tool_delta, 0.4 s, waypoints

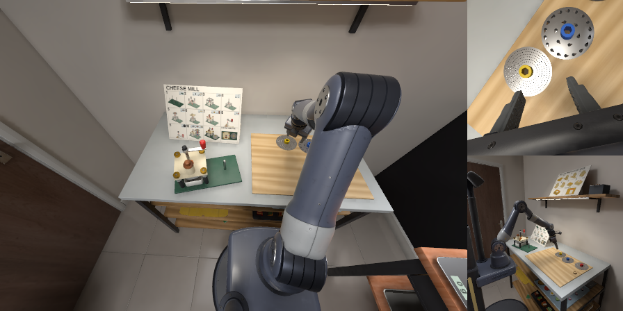R 313 560 562, 23 93 28, 77 0 -64, 65. Base. Camera 680, 0 79 62, 100 0 0

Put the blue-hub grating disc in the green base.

R582571587491501522500 B500500500
